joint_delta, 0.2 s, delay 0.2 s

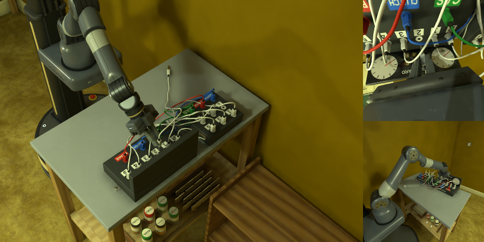R joints 16 47 63 29 40 -48, 726 -112 927, 59 16 -79, -26 97 0, 13. Torso joints 421. Base. Camera 1470 -730 2144, -47 46 -75, 68 73 2

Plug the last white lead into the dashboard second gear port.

R500510509511482485487 B500500500
